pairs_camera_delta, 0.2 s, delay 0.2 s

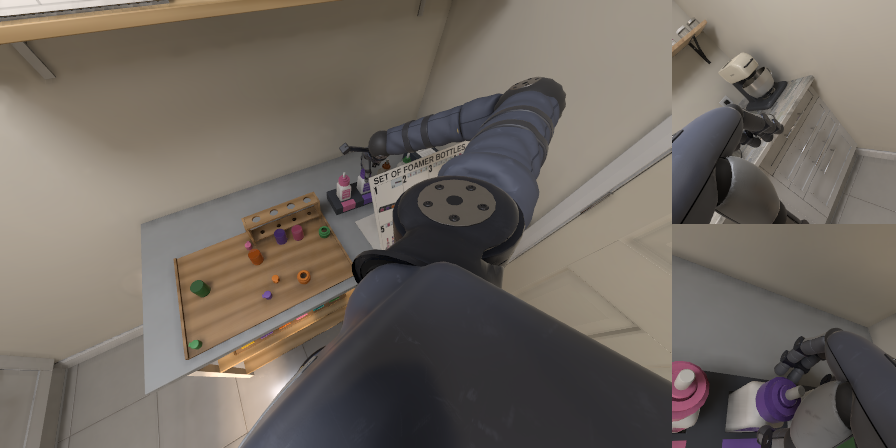R 112 -192 839, 1 58 82, 0 -82 58, 50, tips 15 14 124, 24 80 125, 6 79 125, -10 40 66, -22 39 59. L -553 336 152, -33 46 83, 90 41 13, 96, tips 15 12 123, 21 -106 124, 4 -106 125, -13 -107 122, -28 -104 102. Base. Head -54 55. Camera 702, 0 -57 -82

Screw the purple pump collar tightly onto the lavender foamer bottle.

R: position x=+2 y=-2 z=+1 rotation rx=+0.0 ry=-10.8 rz=-14.4 grip=-1 thumb thumb_x=-1 thumb_y=+0 thumb_z=+0 index index_x=+0 index_y=+0 index_z=+0 middle middle_x=+0 middle_y=+1 middle_z=+0 ring ring_x=+0 ring_y=+0 ring_z=+0 little little_x=+0 little_y=+0 little_z=+0 | L: position x=+0 y=+0 z=+0 | base forward=+0 left=+0 turn_left=+0.0 | head pan=+0.1 tilt=+0.0
